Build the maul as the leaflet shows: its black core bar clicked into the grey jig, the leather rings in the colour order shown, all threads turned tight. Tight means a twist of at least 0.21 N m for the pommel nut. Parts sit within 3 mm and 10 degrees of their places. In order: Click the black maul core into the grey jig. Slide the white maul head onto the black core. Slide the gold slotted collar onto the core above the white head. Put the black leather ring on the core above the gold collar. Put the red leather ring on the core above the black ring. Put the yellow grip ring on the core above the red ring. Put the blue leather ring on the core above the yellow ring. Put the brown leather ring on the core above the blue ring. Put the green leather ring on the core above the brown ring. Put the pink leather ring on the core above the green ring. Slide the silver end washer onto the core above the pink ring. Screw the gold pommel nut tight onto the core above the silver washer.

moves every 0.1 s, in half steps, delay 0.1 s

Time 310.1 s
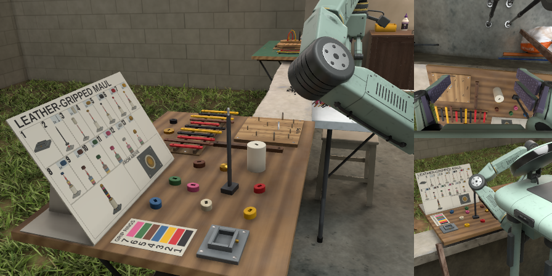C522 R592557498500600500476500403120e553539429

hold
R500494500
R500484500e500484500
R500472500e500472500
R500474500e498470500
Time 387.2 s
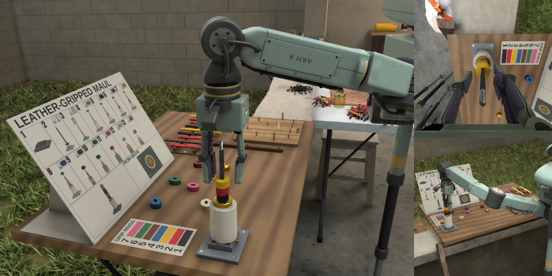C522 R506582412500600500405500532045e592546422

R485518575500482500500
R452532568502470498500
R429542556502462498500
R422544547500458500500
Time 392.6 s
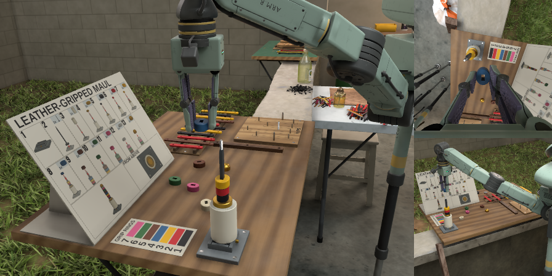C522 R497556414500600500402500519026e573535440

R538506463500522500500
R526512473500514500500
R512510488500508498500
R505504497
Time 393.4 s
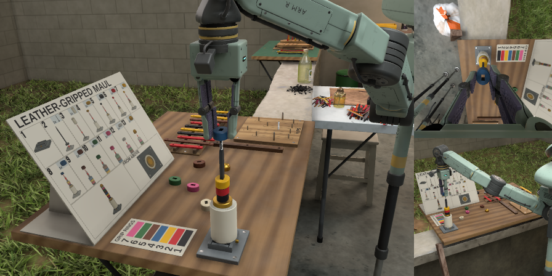C522 R505558407500600500406500533026e582535433

R500516500
R500522500
R500522500
R500522500
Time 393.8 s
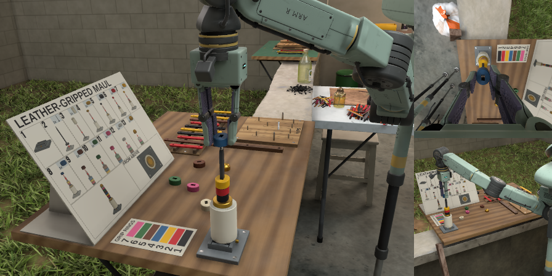C522 R505561407500600500406500533026e583536432

R500520500
R500512500
hold
hold
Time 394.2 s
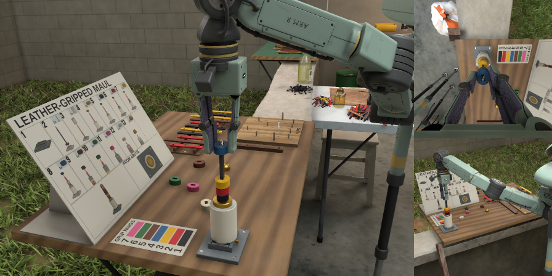C522 R505565407500600500406500533026e585538430

R500516500
R500536500
R500552498
R500556498
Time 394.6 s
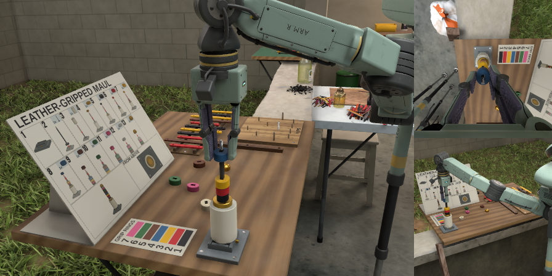C522 R505569407500600500406500533026e586539428

R500546500
R500528500500500500513
R500514500
hold
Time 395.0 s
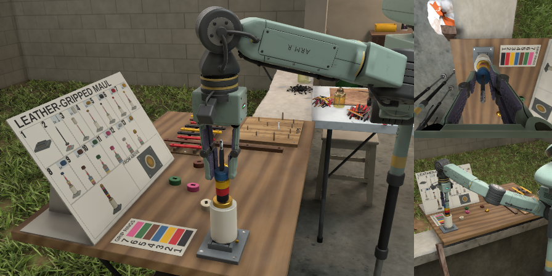C522 R504578407500600500406500533028e589543424

hold
hold
hold
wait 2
R505498519500500500503
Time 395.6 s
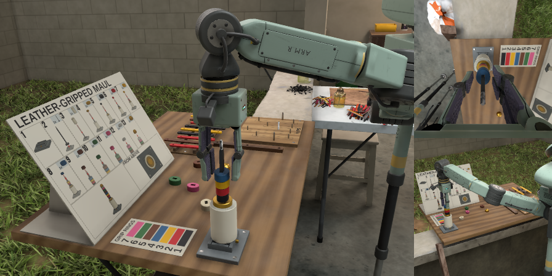C522 R505578407500600500406500533039e589543424

R512498540500500500507
R519498563500502500500
R520502584500506500500
R508514596502518500500e515504492
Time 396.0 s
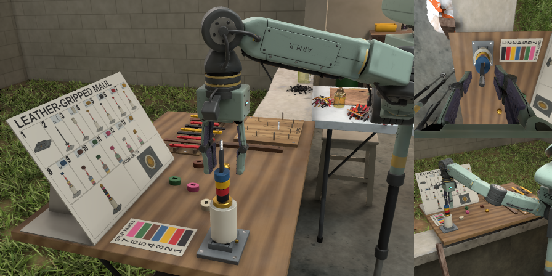C522 R507578415500600499406500534046e593542423

R493526600502528500500e493512495
R481534600502536500500e476516500
R477536600500540500500
R476536598502540498500
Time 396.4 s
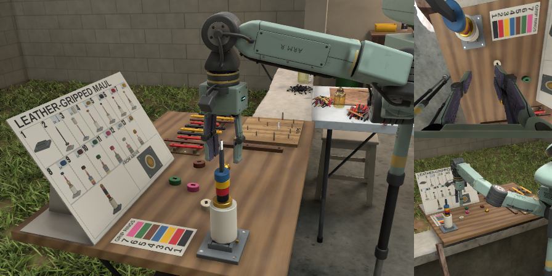C522 R506582435499600499413500550046e593543422

R474536597502540498500
R474538595502540500500
R476538598500542500497
R476536596500540500497
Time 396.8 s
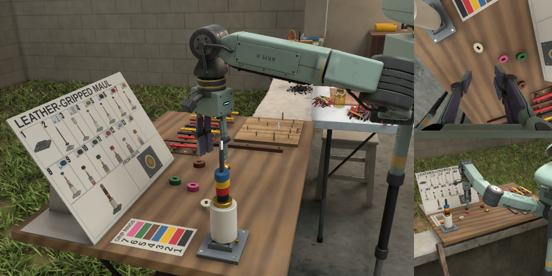C522 R501590456500600500432500573046e584546425

R476534596502540500500
R476536596502540500500
R474536593500540502500
R477534592500538502500
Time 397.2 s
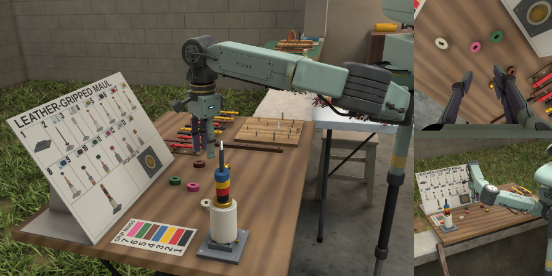C522 R496598476500600500457500590043e573550431

R480532584502534500500
R482526566502526500500
R487518545500518500500
R495508523500510502500
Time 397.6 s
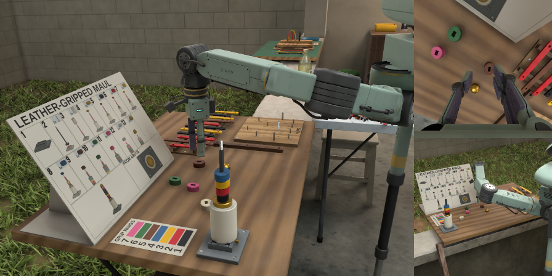C522 R491605494500600500481500598043e562554439

hold
hold
hold
hold
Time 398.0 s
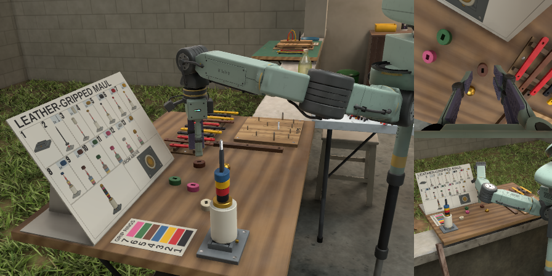C522 R490606497499600500485500599043e561554441

R502512500
R504524499500498498500
R502536498
R502540498500498500500
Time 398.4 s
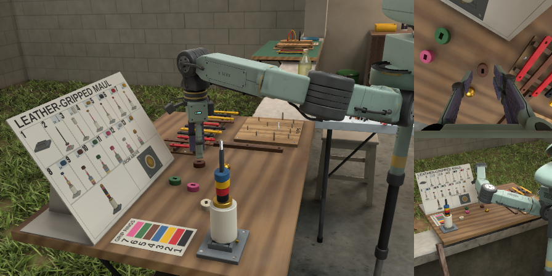C522 R491608497500600500485500599043e561555440

R502534500
R502526500
R500516500
hold
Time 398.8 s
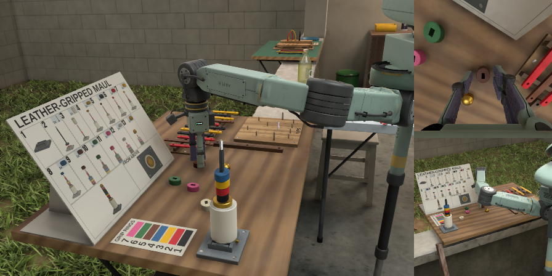C522 R491616497500600500484500599043e560559439

hold
R500498500500500500473
hold
hold
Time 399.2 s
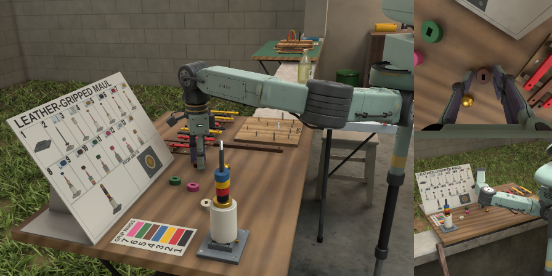C522 R491616497500600500484500599041e560559439

hold
hold
hold
hold
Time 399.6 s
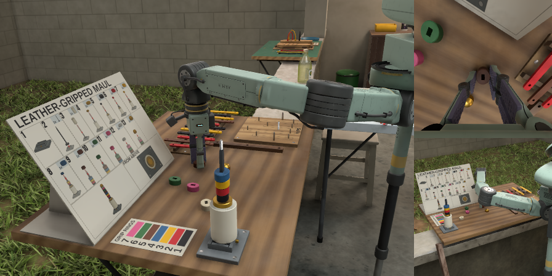C522 R491616497500600500484500599027e560559439

hold
hold
hold
R500482498
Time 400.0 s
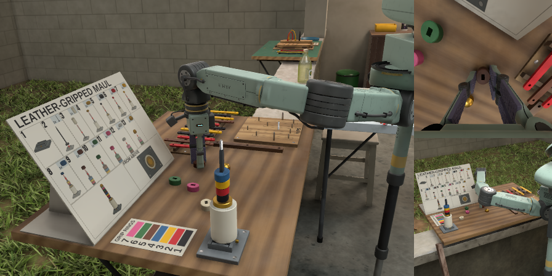C522 R491616497500600500484500599026e560559439

R501460494500498500500
R503436476500492500500
R506424456500484500500e524470487
R509428437502478500500
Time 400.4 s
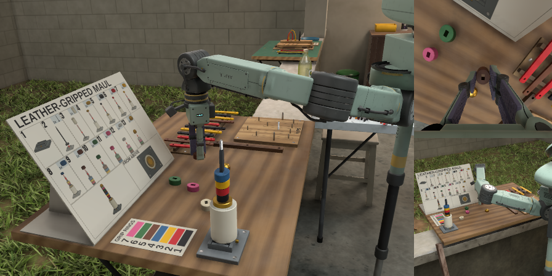C522 R492606493500600500480500598026e562555439

R512434421500472500500
R512440415500470498500
R513440413500470498500
R513442413500470500500
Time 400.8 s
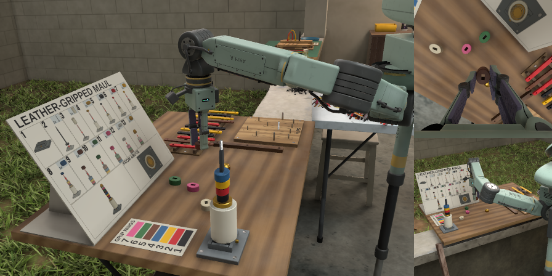C522 R494592477500600501460499592026e570549433

R512440415498470500500
R513440413498470500500
R513440413498470500500
R513440413500470500500
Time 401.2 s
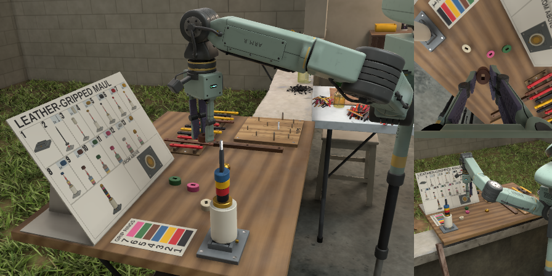C522 R497579458500600500441499581026e579543430

R512440417500470500500
R512440415498470500500
R513440411498470498500
R513442411500470498500
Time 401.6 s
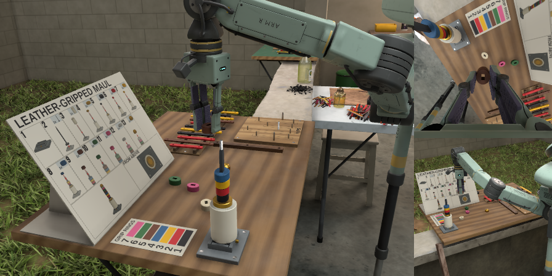C522 R500566440500600500424499566026e584538430

R512448415498470500500
R512462419498472500500
R510476421498472500500
R509490425498474500500
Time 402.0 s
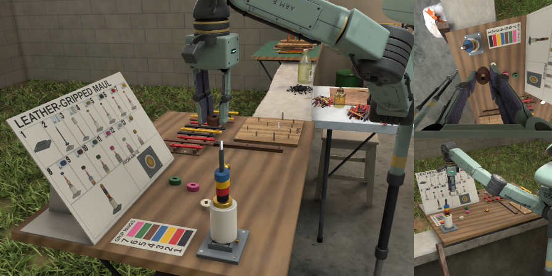C522 R502556421500600501412499547026e583534433

R510500431498476500500
R508508445498480500500
R503512464498488500500
R501510482498494500500
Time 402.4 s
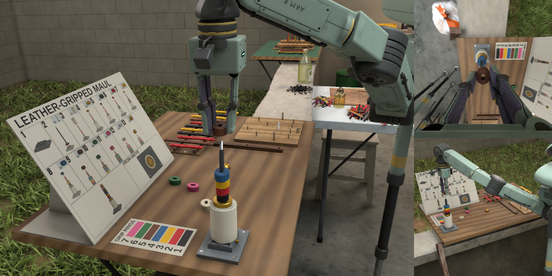C522 R504556408500600501405500532026e581535434

R501504494
hold
hold
R500508502
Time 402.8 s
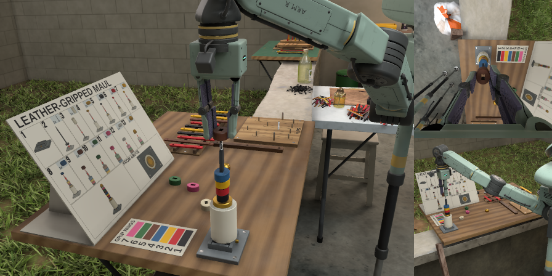C522 R505557406500600500405500531026e581535433

R500518502
R500522500
R500522498
R500522500
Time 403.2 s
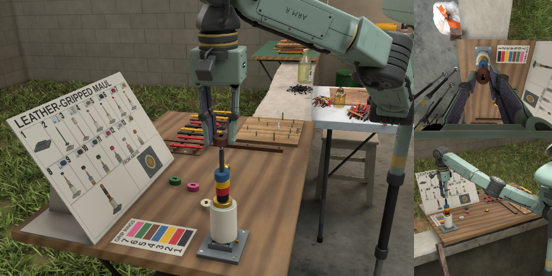C522 R505561407500600500405500531026e583536432

R500520500
R500512500
hold
hold
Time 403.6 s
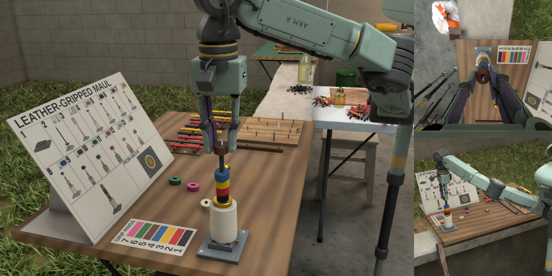C522 R504564407500600500405500531026e585538430

R500512500
R500526500
R498536498
R498540498
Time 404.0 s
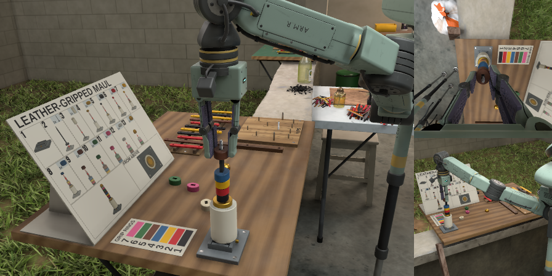C522 R504568407500600500405500531026e585539429

R500534498
R498524498500500502513
R500514498
hold
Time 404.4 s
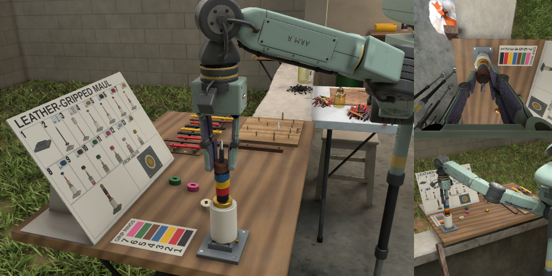C522 R504574407500600500405500531028e588541426

hold
hold
hold
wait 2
R505498519500500500503
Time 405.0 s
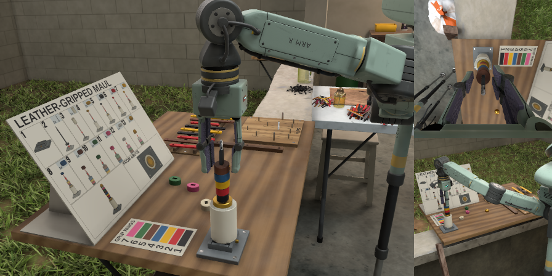C522 R505574406500600500405500531039e588542425

R512498542500502500507
R516500569500506500500
R514506587500514500500
R495518588500532498500
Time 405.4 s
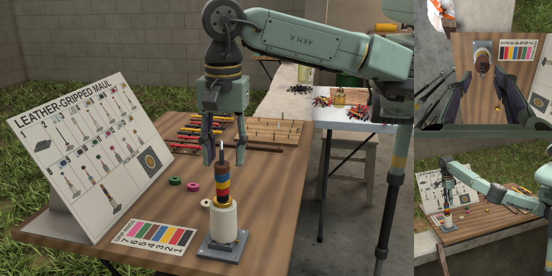C522 R507574415499600500406499533046e592541424

R474532581500550498500
R459540571502560498500
R456542564502560500500
R456540564502560500500
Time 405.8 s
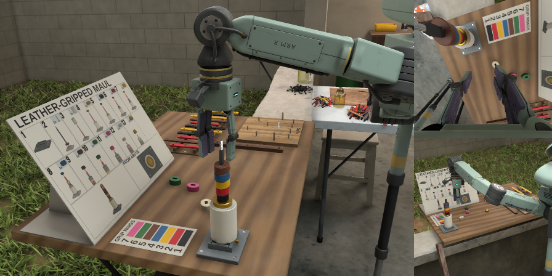C522 R502580432500600500421500561046e589543424

R458542565500562500497
R456542564500562500497
R457542562500560500497
R457540562500558500500
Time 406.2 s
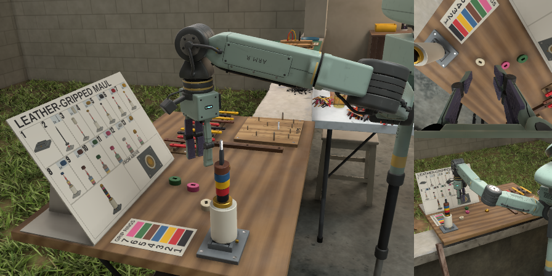C522 R493589446500600500456500590043e579548427

R456540564500560502500
R459540563502560502500
R459540563502560500500
R459540561500558500500
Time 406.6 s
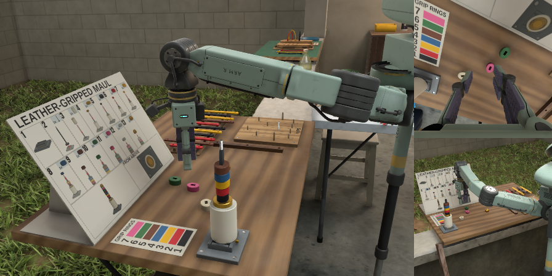C522 R484597459500600500498500600043e569554433

R462536555500554500500
R469528544500544502500
R479520531500528502500
R489510517500514502500
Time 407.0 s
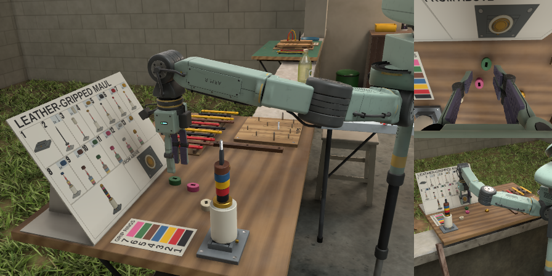C522 R476605471501600500536500593043e559559440

hold
hold
R500500500500500500500
R500500500
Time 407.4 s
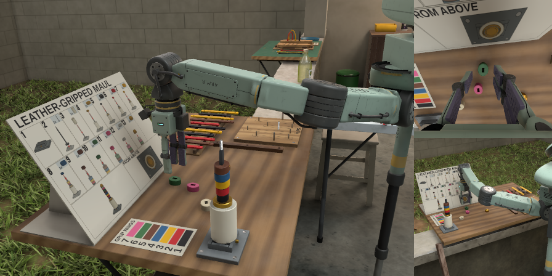C522 R475606473500600500542500591043e558560441

hold
hold
R500512500
R502524500500502500500
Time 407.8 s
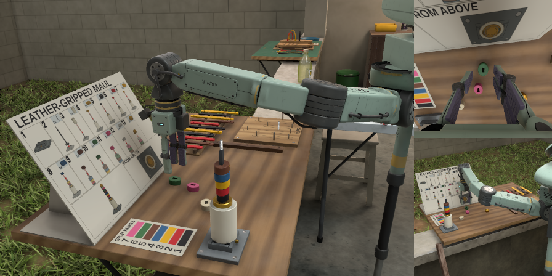C522 R475606473500600500542500591043e558560441

R502536500
R502538500500502500500
R500536500
R500528500
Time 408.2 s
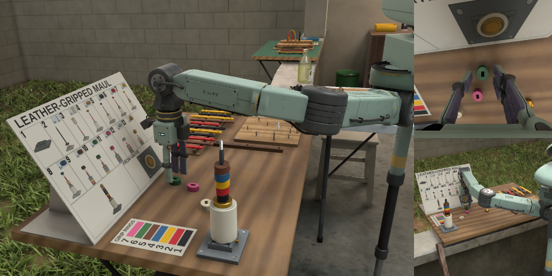C522 R475614473500600500544500590043e558563440

R500516500
hold
hold
R500498500500500500472
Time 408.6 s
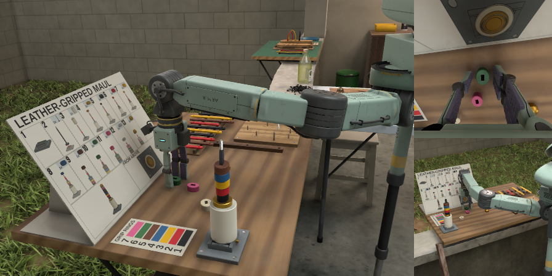C522 R475617473500600500544500590043e558565439

hold
hold
hold
hold
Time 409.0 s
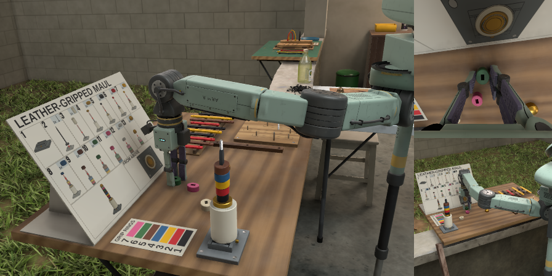C522 R475616473500600500544500590026e558564440

hold
hold
hold
hold
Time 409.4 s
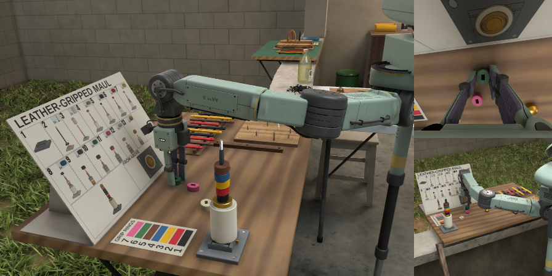C522 R475616473500600500544500590025e558564440

hold
R500482498
R503460494500498500500
R509436483500488500500
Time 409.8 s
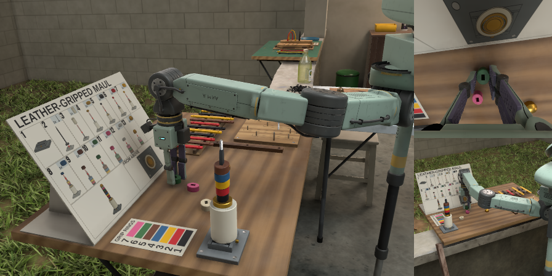C522 R475614473500600500544500590025e558564440

R515424468500476500500e513470494
R521420451502464500500
R527426437500454500500
R530426430500448500500
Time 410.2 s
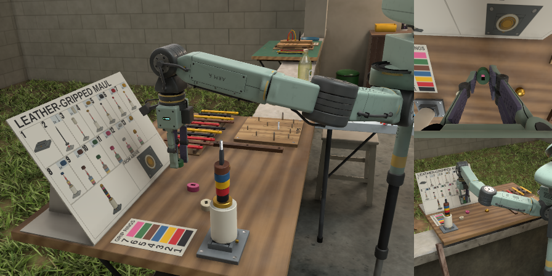C522 R479598465500600500524500597025e562557438

R530428430500448500500
R530430430500448498500
R530432432500450498500
R530430432500450500500
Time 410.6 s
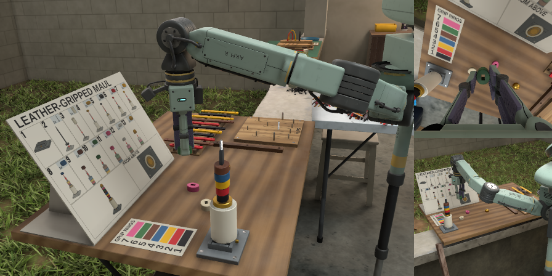C522 R485583449500600500486500599025e570549434

R532428430498450500500
R532430430498448498500
R530430430500448500500
R530434430500448500500
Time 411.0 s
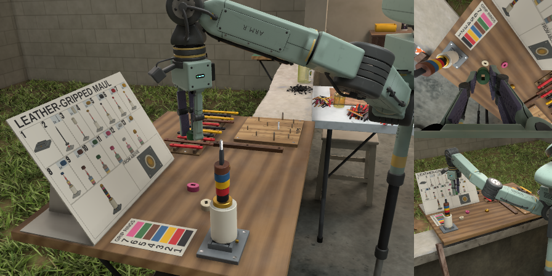C522 R492568435500600500450500587025e575541434

R530440430498448500500
R530458432498450500500
R530472430498448500500
R528490433500452498500
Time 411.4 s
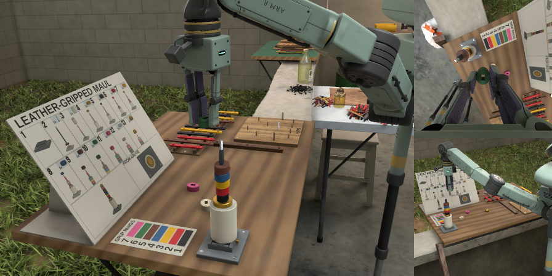C522 R499556420500600500421499561025e578535435

R527498439500456498500
R521508453498466500500
R513512469498478500500
R506510485500488500500
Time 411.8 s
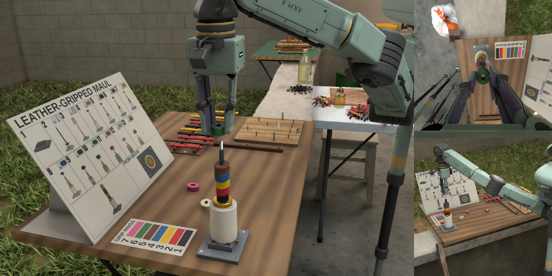C522 R504557408500600500407500536025e580535434

R503504496500496500500
R500500500
hold
hold
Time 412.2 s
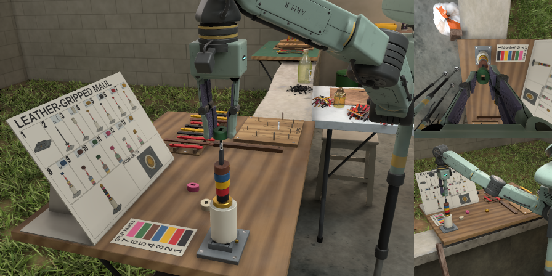C522 R504557407500600500405500533025e581536433

R500510500
R502518500
R500522500
R500522500
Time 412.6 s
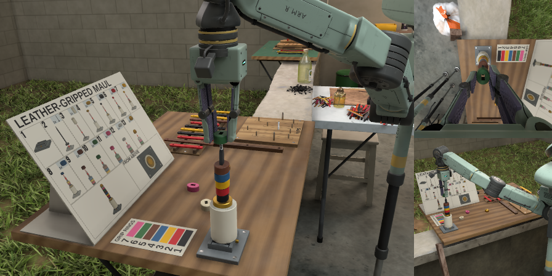C522 R505560407500600500406500533025e582536432

R500522500
R500518500
R500512500
hold
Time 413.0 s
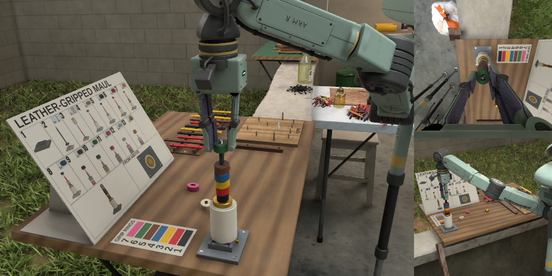C522 R504564407500600500406500533025e584538430

hold
hold
R500514500
R500528500
R500530500
